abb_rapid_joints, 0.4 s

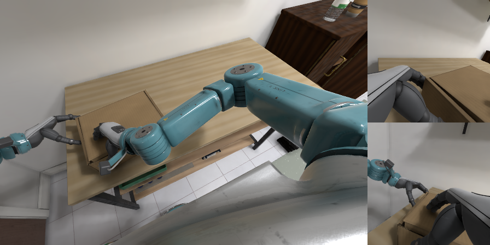R joints 75 17 -98 120 7 -69 119, 406 114 121, 9 59 -80, 97 12 19, 74, tips 15 3 124, 22 90 125, 5 94 125. L joints 46 48 -49 77 118 -43 -5, 549 199 73, -18 -80 -58, -98 22 1, 85, tips 15 3 124, 21 -96 126, 4 -97 125. Torso joints 291. Base. Camera 139 -30 533, 50 -24 -83, -42 -91 0
T_ROB_R: MoveAbsJ [74.6,16.7,-98.3,120.3,6.8,-68.9,119.3], vmax, fine, tool0;
T_ROB_R: g_MoveTo 73.9;
T_ROB_R: Set_thumb [15.4,3.0,124.2];
T_ROB_R: Set_index [21.8,89.8,125.2];
T_ROB_R: Set_middle [5.0,94.1,125.5];
T_ROB_L: MoveAbsJ [46.4,48.4,-49.2,77.1,118.1,-43.0,-4.7], vmax, fine, tool0;
T_ROB_L: g_MoveTo 84.8;
T_ROB_L: Set_thumb [14.8,3.4,124.5];
T_ROB_L: Set_index [21.2,-96.2,125.8];
T_ROB_L: Set_middle [4.4,-96.7,125.3];
Set_torso [290.7];
Set_base [0.0,0.0,0.0];

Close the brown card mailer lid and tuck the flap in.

T_ROB_R: MoveAbsJ [73.9,16.9,-98.1,118.8,9.4,-67.2,118.9], vmax, fine, tool0;
T_ROB_R: g_MoveTo 70.5;
T_ROB_R: Set_thumb [15.5,2.9,124.2];
T_ROB_R: Set_index [21.7,89.6,125.2];
T_ROB_R: Set_middle [4.1,86.6,125.4];
T_ROB_L: MoveAbsJ [46.3,48.4,-49.2,77.2,118.1,-43.0,-4.7], vmax, fine, tool0;
T_ROB_L: g_MoveTo 83.2;
T_ROB_L: Set_thumb [14.9,3.9,124.3];
T_ROB_L: Set_index [21.2,-94.1,125.9];
T_ROB_L: Set_middle [4.4,-96.8,125.3];
Set_base [0.0,-0.1,0.0];
